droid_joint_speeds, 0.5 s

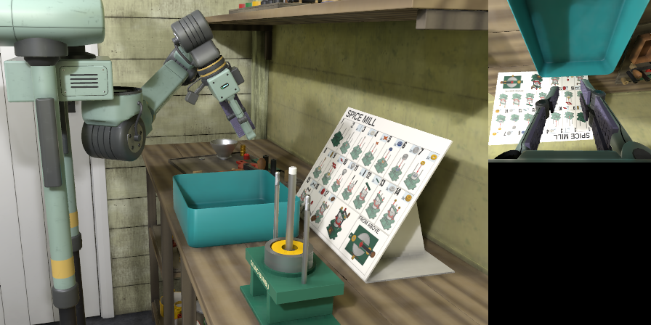R joints -55 110 41 142 -111 -105 -91, 514 -87 236, 50 2 -87, 4 100 5, 37. Torso joints 597. Base. Camera 194 -1147 448, 28 93 -25, 96 -28 1

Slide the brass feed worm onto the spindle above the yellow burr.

[-0.88, -0.24, 0.05, -0.03, 0.11, 0.25, 0.88, 0.69, -0.001, 0.000, 0.000, 0.000]
